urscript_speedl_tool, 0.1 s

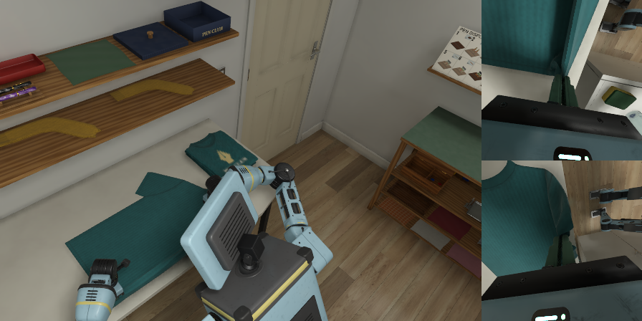R -9 1288 947, 0 100 0, 69 0 -73, 4. L -376 1386 628, 0 100 -1, 68 -1 -73, 4. Base. Camera 1456, 6 70 71, 100 -8 0

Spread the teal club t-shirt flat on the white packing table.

speedl(in_tool([0.000, -0.137, -0.016, 0.00, 0.00, 0.00]), a=5) # right
rq_move(240) # right
speedl(in_tool([-0.004, -0.053, -0.003, 0.00, 0.00, 0.00]), a=5) # left
rq_move(255) # left
set_base([0.000, 0.000, 0.00])
